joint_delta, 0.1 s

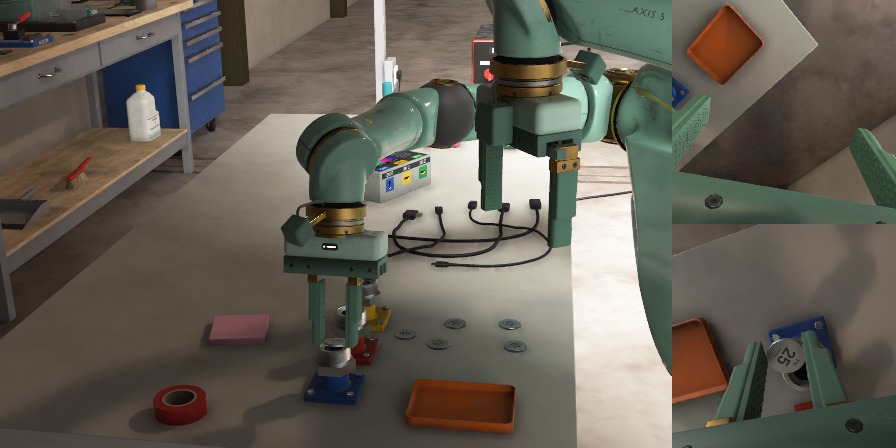R joints 109 3 -92 47 -113 98 -37, 667 -16 90, 12 16 -98, 78 -62 -1, 29. L joints 138 30 -99 80 164 -129 97, 540 174 272, 0 0 -100, 0 100 0, 110. Torso joints 221. Camera 1031 935 582, -34 -88 -33, -93 37 -4

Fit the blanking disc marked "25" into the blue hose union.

R493464501404505490472496 L500500500500501500500500
